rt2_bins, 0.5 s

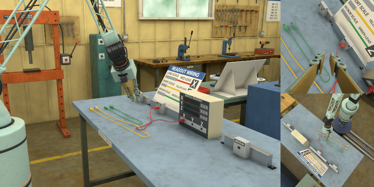R 288 -707 136, 40 -37 -84, -41 -89 20, 20. Base. Camera -1244 -380 537, 95 -22 -24, -23 -97 -1

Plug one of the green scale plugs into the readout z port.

0 215 190 119 103 138 209 226 128 128 128
